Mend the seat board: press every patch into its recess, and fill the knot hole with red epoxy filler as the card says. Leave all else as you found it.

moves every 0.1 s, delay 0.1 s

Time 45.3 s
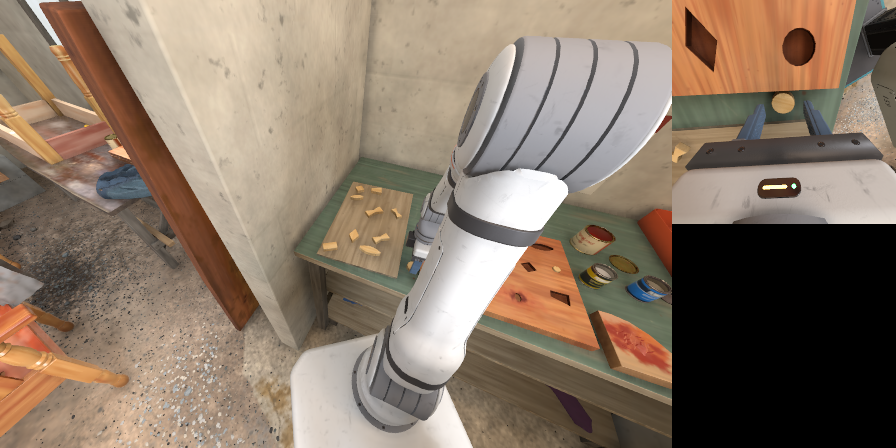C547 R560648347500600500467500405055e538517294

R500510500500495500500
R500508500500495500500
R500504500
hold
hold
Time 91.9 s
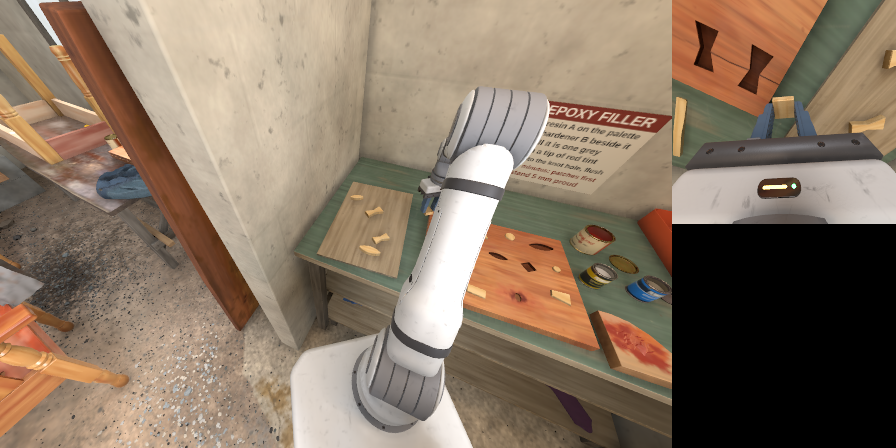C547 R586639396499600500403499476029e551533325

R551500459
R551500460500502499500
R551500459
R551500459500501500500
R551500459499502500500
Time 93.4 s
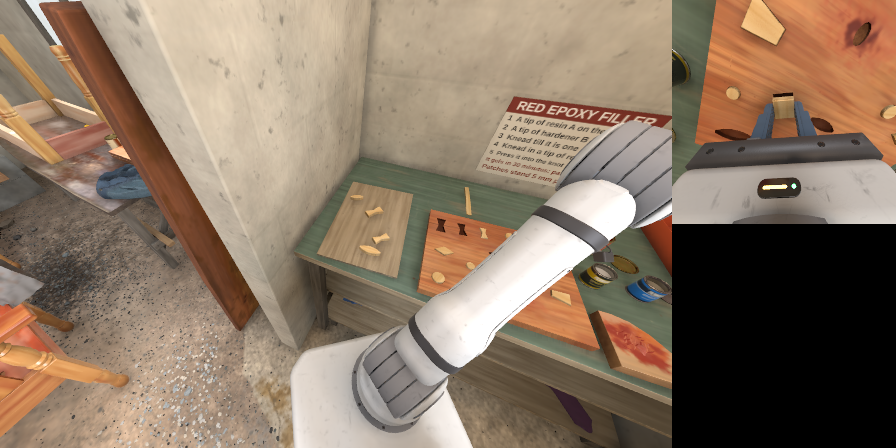C547 R650643344499600500401499483029e582536304

hold
hold
R499501500
R499503500
R500504500
R500505500
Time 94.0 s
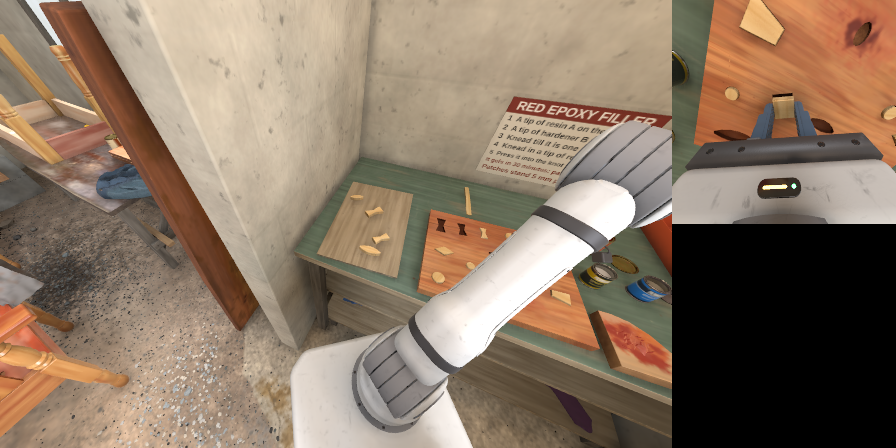C547 R650644344500600500401499483029e582536304

R500505500
R500504500
R500503500
R500503500
R500504500
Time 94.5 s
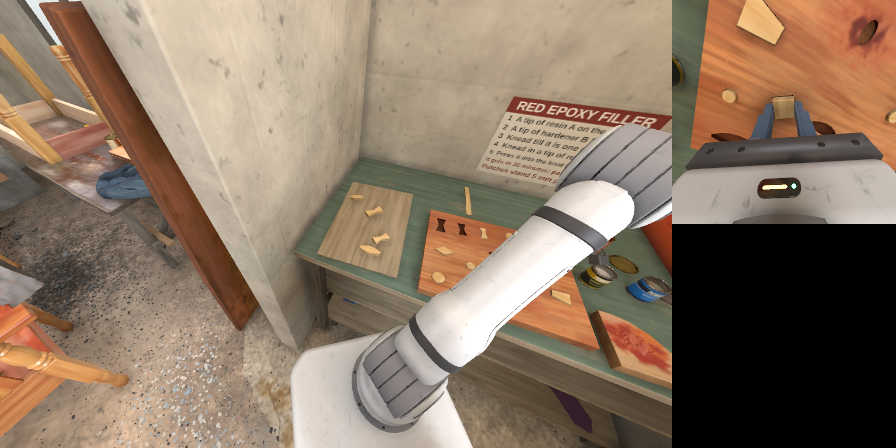C547 R650646344499600500401499483029e583537305

R500504500
R500505500
R500505500
R500505500
R500504500
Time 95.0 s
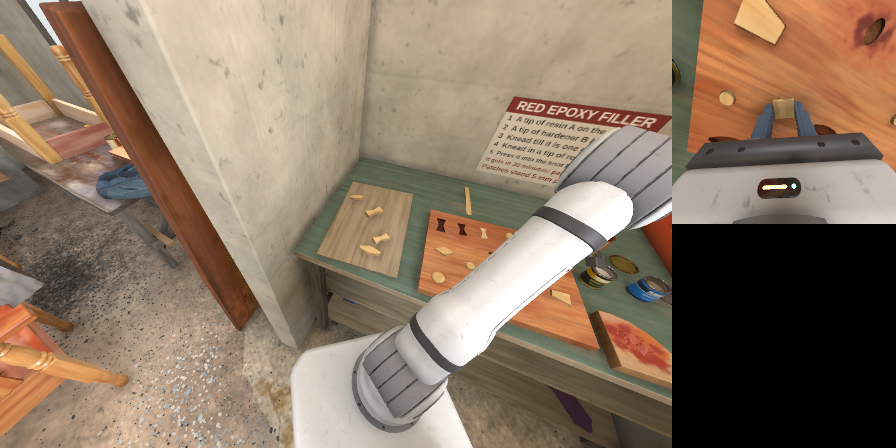C547 R650649344500600500401499483029e584538305

R500506500
R500500500
R500500500500500500500
hold
hold
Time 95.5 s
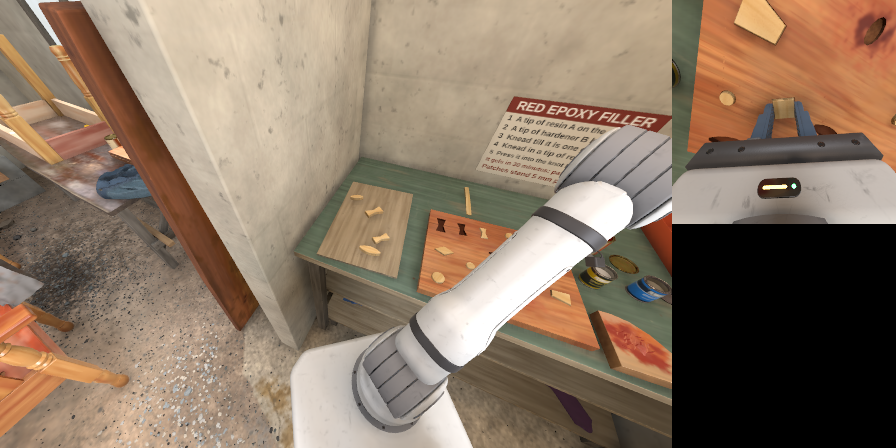C547 R650648344500600500401500483029e584538305

hold
hold
R500500500500500500510
R500500500500500500507
hold
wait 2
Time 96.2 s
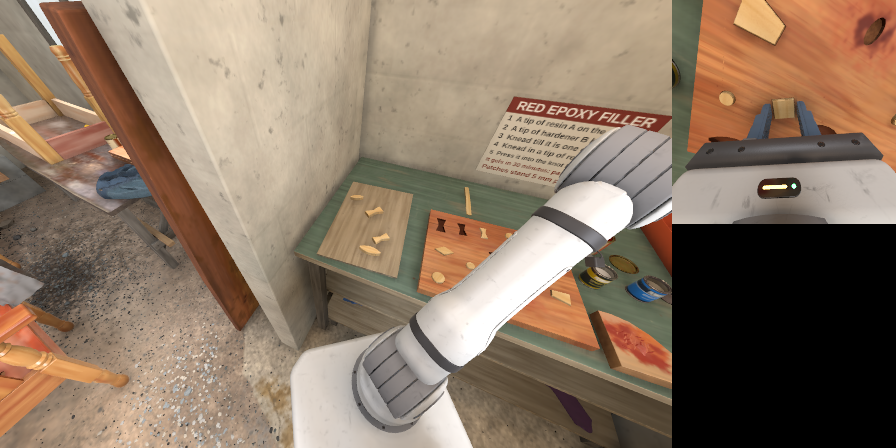C547 R650649344500600500401500483036e584538305

R499493500
R498485501500500500503
R488480507500499500500
R474481515500498500508
R459488523500497500500
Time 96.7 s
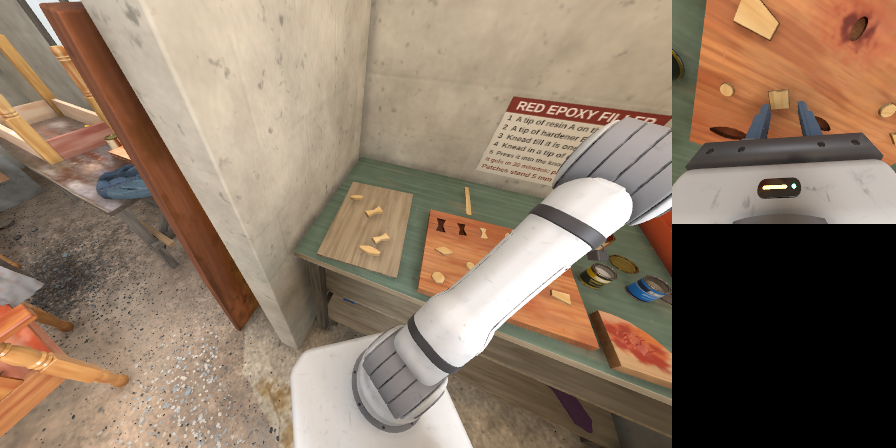C547 R646642346500600500402500482043e581535304

R450495528500497500506
R446499531500497500500
R445500531500497500505
R444500531500497501500
R445500531500496501505
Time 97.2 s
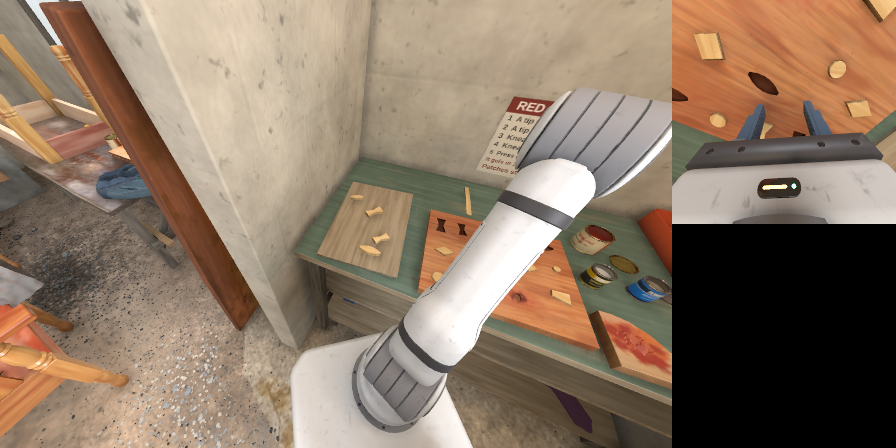C547 R619640361501600500403500477055e566529308

R445500531500496501500
R445500531501496500506
R445500531501497500500
R445500531500497501505
R445500531500496501500
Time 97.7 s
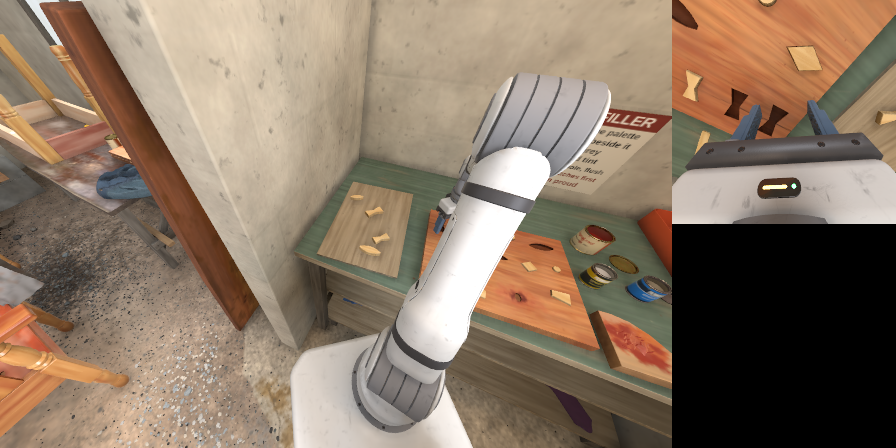C547 R590640378501600500404501470070e553526313

R445501531500496501505
R445501531500497501500
R445500532500497501506
R445500532501496500500
R445500531501496500500
